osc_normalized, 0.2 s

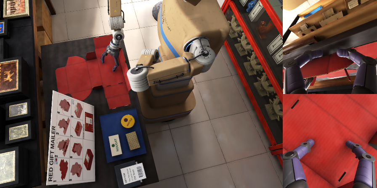R 442 -20 19, 38 29 -88, 61 -79 0, 76, tips 0 -46 146, 0 46 146. L 304 135 23, 41 -12 -90, 38 92 5, 30, tips 0 23 129, 0 -23 130. Base. Camera 441 700 1191, -13 -38 -92, -97 23 4

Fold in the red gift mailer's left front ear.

[0.000, 0.004, 0.000, 0.000, 0.000, 0.000, -0.24, 0.000, 0.000, 0.000, 0.000, 0.000, 0.000, 0.117, 0.019, -0.035, 0.092, -0.029, -0.198, 0.54, 0.000, 0.000, 0.000, 0.000, 0.000, 0.000, 0.000, 0.000, 0.000]
